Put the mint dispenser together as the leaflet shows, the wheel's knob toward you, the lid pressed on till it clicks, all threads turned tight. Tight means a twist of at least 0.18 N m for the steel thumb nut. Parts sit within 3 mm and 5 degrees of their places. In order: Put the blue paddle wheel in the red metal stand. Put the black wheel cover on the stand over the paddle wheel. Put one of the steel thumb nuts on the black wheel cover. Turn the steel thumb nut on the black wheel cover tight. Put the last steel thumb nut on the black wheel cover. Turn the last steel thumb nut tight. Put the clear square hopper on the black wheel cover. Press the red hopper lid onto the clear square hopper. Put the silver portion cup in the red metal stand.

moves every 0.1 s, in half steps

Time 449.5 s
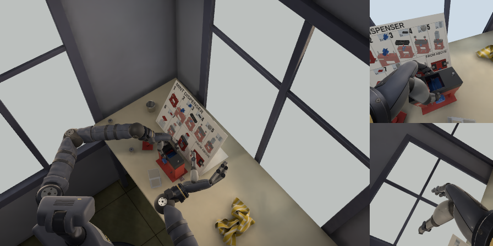C558 R520784391532477592595501468096t515488623i521606624m504606625r487607622l472604602e514805286 L480885452528587459419498441053t516487624i524419625m506419625r490457556l478458551e367860458

L498474500
L500474500
L500476500
L500476500
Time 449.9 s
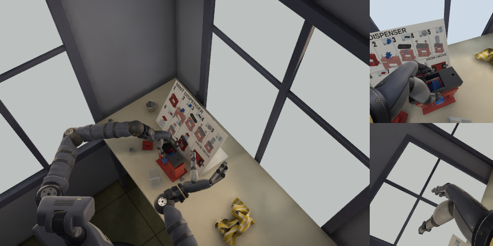C558 R520784391532477592595501468096t515488623i521606624m504606625r487607622l472604602e514805286 L480879452528587459419499441053t516487624i524418625m506419625r490457556l478458551e368858458

L500476500
L500476500
L500478500
hold
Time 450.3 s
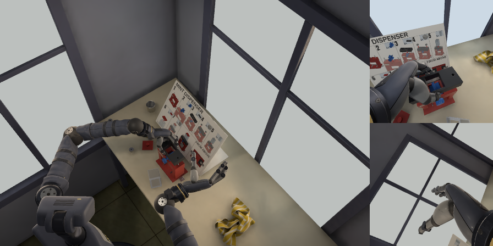C558 R520784391532477592595501468096t515488623i521606624m504606625r487607622l472604602e514805286 L480875452528587459419499441053t516487624i524418625m506419625r490457556l478458551e369856458

hold
L498498500
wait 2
Lt501470493
L500500498
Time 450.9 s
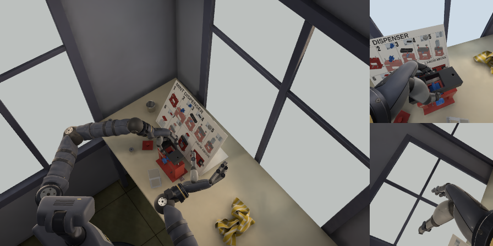C558 R520784391532477592595501468096t515488623i521606624m504606625r487607622l472604602e514805286 L480874452528587459419499441053t516487624i524418625m506419625r490457556l478458551e368855458

L500504498500502498500
L500508498
L498510500
L498512500
